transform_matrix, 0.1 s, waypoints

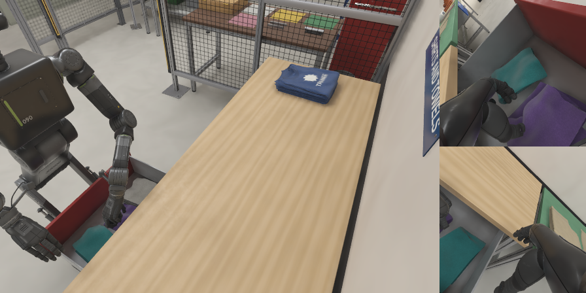R 324 -293 883, 0 0 -100, 100 1 0, 96, tips 15 -12 123, 21 106 124, 4 106 125, -13 107 122, -28 103 103. L 357 -56 711, 7 14 -99, 5 99 14, 49, tips 15 -15 124, 24 -79 126, 7 -78 125, -10 -40 66, -22 -39 60. Base. Camera 1028 -361 1761, -33 61 -72, 88 47 0
right matrix: -0.013 1.000 -0.002 0.324 1.000 0.013 -0.001 -0.293 -0.001 -0.002 -1.000 0.883; gripper: 0.096; thumb: 0.015 -0.012 0.123; index: 0.021 0.106 0.124; middle: 0.004 0.106 0.125; ring: -0.013 0.107 0.122; little: -0.028 0.103 0.103
left matrix: -0.996 0.054 0.075 0.357 0.063 0.989 0.135 -0.056 -0.067 0.139 -0.988 0.711; gripper: 0.049; thumb: 0.015 -0.015 0.124; index: 0.024 -0.079 0.126; middle: 0.007 -0.078 0.125; ring: -0.010 -0.040 0.066; little: -0.022 -0.039 0.060
base: 0.000 0.000 0.000

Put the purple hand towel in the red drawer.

right matrix: -0.012 1.000 -0.001 0.323 1.000 0.012 -0.001 -0.293 -0.001 -0.001 -1.000 0.883; index: 0.021 0.107 0.124; middle: 0.005 0.107 0.125; ring: -0.012 0.108 0.121; little: -0.028 0.104 0.102
left matrix: -0.997 0.043 0.057 0.345 0.049 0.992 0.113 -0.057 -0.052 0.116 -0.992 0.715; gripper: 0.048; middle: 0.007 -0.079 0.125; ring: -0.010 -0.041 0.066; little: -0.021 -0.039 0.058
base: 0.000 -0.001 0.000
